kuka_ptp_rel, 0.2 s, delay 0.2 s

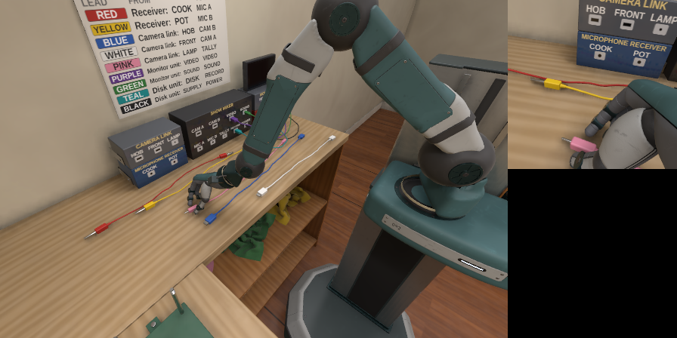R joints 63 42 118 -29 48, 353 -502 15, 55 -9 -83, -17 -99 0, 13, tips 15 27 125, 15 66 125, 6 44 74. Torso joints 650. Base. Camera 600 -39 540, -59 -52 -62, -66 75 0

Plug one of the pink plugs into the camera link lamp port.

GRIP(0.4)
SET_thumb({thumb_x 0.9, thumb_y 3.4, thumb_z 0.2})
SET_index({index_x 1.1, index_y -4.4, index_z 0.1})
